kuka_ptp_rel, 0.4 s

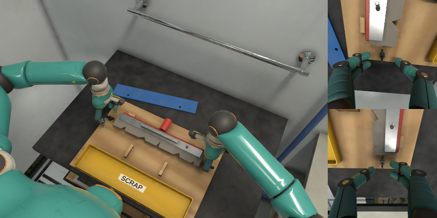R joints 85 65 -55 114 88 -96 62, 452 -190 81, 1 0 -100, 100 8 1, 32, tips 0 -25 146, 12 25 147, -12 24 146. L joints 79 68 -53 115 -95 95 -111, 446 216 56, 0 1 -100, -100 -8 0, 56, tips 0 38 146, 12 -34 147, -12 -34 147. Torso joints 432. Base. Camera 81 -226 916, 47 26 -84, 48 -87 0

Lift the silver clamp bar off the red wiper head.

R: PTP_REL {A1 4.97, A2 -6.23, A3 -0.84, A4 5.20, A5 -7.07, A6 1.68, A7 12.72}
R: GRIP(33.9)
L: PTP_REL {A1 0.55, A2 5.08, A3 2.78, A4 5.22, A5 0.05, A6 -0.31, A7 -0.16}
L: GRIP(92.4)
L: SET_thumb({thumb_x 0.0, thumb_y 6.5, thumb_z 0.2})
L: SET_index({index_x 0.0, index_y -7.9, index_z 0.2})
L: SET_middle({middle_x 0.0, middle_y -8.2, middle_z 0.2})
